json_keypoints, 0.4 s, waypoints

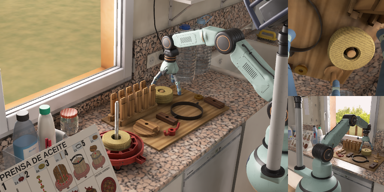R 630 -64 114, 0 0 -100, 98 -20 0, 142, tips 0 -86 144, 75 43 145, -75 43 144. Base. Camera -508 1570 1060, 55 -70 -45, -77 -64 4
{"arm": {"points": [630.2, -64.0, 233.9, 550.9, -47.4, 113.8, 709.8, -79.8, 114.0], "thumb": [0.0, -86.1, 144.1], "index": [74.8, 43.1, 144.5], "middle": [-74.5, 43.0, 144.0]}, "base": [0.0, 0.0, 0.000]}

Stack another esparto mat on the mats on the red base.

{"arm": {"points": [628.5, -61.5, 192.6, 549.0, -45.9, 72.5, 707.8, -78.3, 72.6], "thumb": [0.0, -86.1, 144.2], "index": [74.4, 42.8, 143.9], "middle": [-74.5, 43.1, 144.0]}}
